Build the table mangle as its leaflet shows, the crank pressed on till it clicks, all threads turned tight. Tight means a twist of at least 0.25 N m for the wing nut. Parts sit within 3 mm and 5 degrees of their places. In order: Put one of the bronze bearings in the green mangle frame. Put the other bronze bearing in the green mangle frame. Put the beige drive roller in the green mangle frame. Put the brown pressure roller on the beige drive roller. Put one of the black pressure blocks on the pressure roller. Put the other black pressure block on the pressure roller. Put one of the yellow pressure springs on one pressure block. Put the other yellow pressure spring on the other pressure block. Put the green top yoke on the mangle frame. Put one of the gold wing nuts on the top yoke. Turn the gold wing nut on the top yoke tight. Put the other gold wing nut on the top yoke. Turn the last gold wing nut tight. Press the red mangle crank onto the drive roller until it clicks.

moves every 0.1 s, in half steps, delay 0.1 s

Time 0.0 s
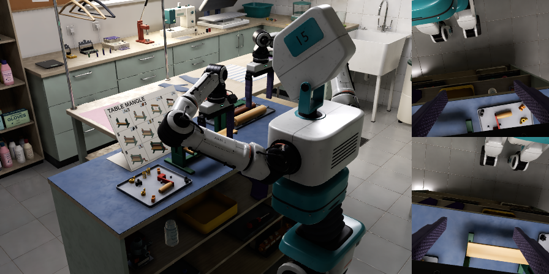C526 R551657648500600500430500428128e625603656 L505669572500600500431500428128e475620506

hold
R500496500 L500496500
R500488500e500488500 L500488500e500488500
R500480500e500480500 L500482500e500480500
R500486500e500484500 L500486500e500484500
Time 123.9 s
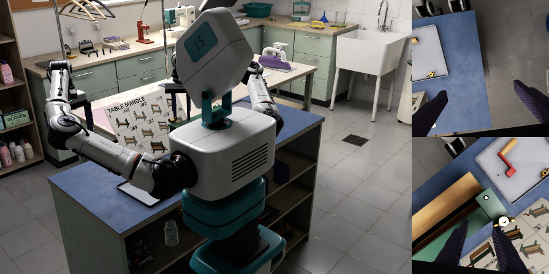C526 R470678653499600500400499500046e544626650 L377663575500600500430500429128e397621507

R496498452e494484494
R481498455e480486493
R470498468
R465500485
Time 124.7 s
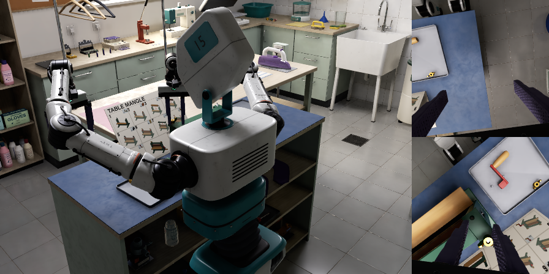C526 R463677643500600500400500500045e536624648 L377663575500600500430500429128e397621507

R502502552
R517502547
R530500532
R537500513
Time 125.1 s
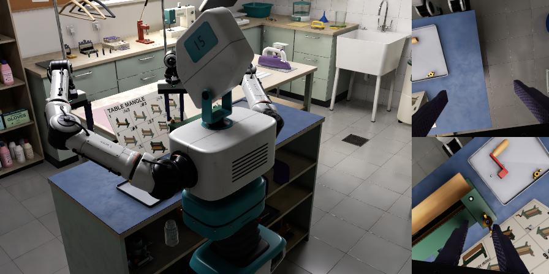C526 R463678653500600499400500500046e536625648 L377663575500600500430500429128e397621507

R538500497
R536500479
R527500464
R511498455e510488497
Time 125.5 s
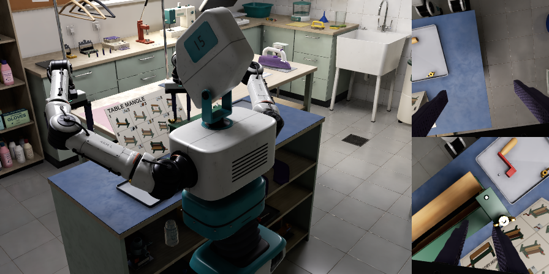C526 R470678653500600500400500500046e544626650 L377663575500600500430500429128e397621507

R496498450
R483498453
R470500468
R463500487
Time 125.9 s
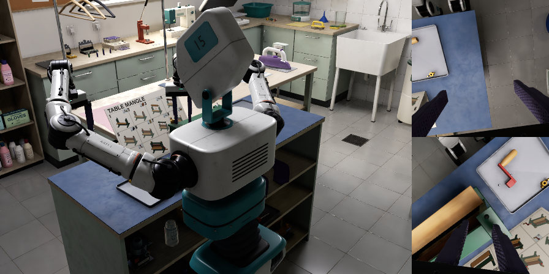C526 R470678643500600501400500500045e544624649 L377663575500600500430500429128e397621507

R462500503
R466500520
R473500536
R487500547
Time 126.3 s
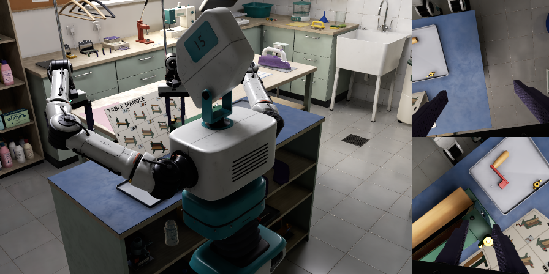C526 R463677643501600500400501500045e536624648 L377663575500600500430500429128e397621507

R502502552
R519502545
R530500532
R535500515
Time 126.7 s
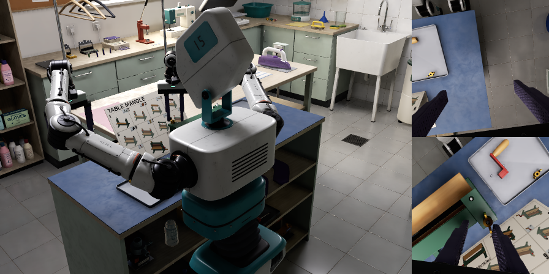C526 R463678653500600499400500500046e536625649 L377663575500600500430500429128e397621507

R536500497
R536500479
R527500462e524492500
R511498453
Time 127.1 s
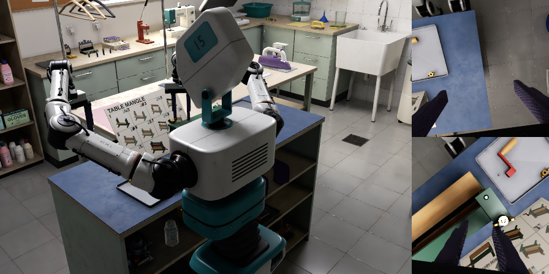C526 R470678653500600500400500500046e544626650 L377663575500600500430500429128e397621507

R498498452
R483500455
R470500468
R463500485
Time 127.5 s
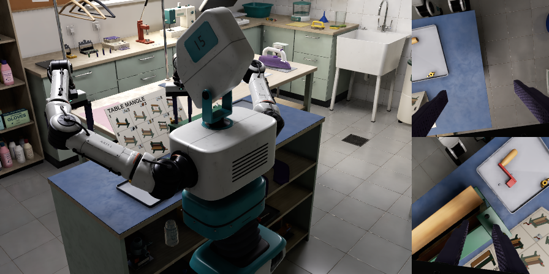C526 R470678644500600501400500500045e544624649 L377663575500600500430500429128e397621507

R462500503
R464500519
R473500536
R487500547
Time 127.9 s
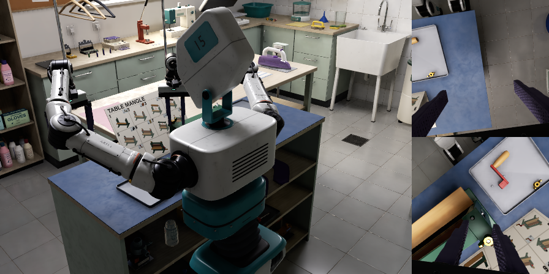C526 R463678643501600500400501500045e536624648 L377663575500600500430500429128e397621507

R502500552
R517502545
R530502532
R537500515
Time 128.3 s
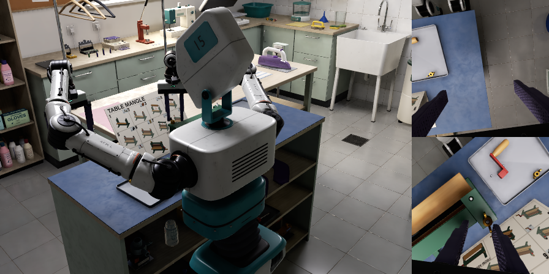C526 R463678653500600499400500500046e536625649 L377663575500600500430500429128e397621507

R538498497
R536498481e534494502
R527500462e524490500
R511500453
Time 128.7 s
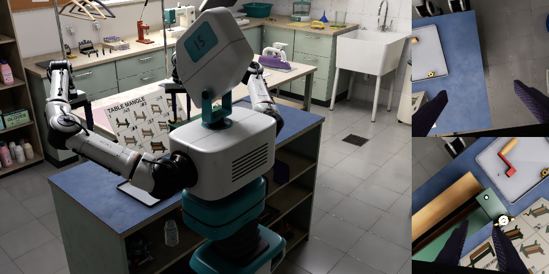C526 R470678653500600500400500500046e544625650 L377663576500600500430500429128e397621507

R496500450
R481500455
R470498470
R465500487
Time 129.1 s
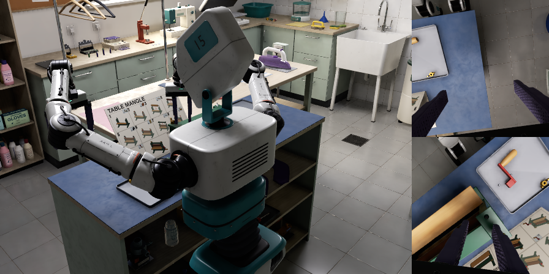C526 R470678643500600501400500500045e544624649 L377663575500600500430500429128e397621507

R464500503
R465500513500476500500
R472502522500434502500
R480504525500406502500e484512501
